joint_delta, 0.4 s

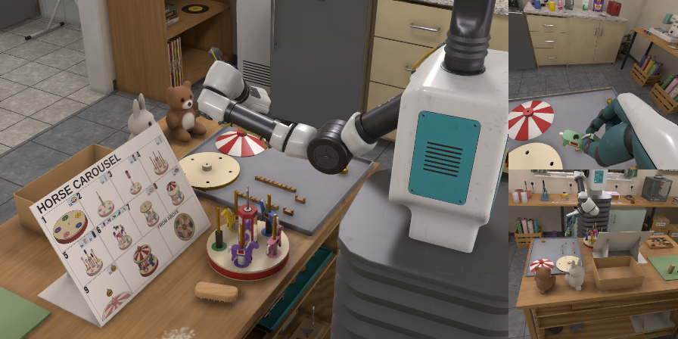R joints 41 1 63 -45 -107 127, 548 -383 1035, 33 -30 -89, -67 -74 0, 0, tips 16 35 124, 17 55 126, 6 45 63, -10 43 56, -22 42 51. Torso joints 455. Base. Camera -119 1026 1860, 35 -77 -54, -91 -42 0

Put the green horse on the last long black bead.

R500501499501501500499t502516495i502485494m500500500r500500500l500500500 B503603460
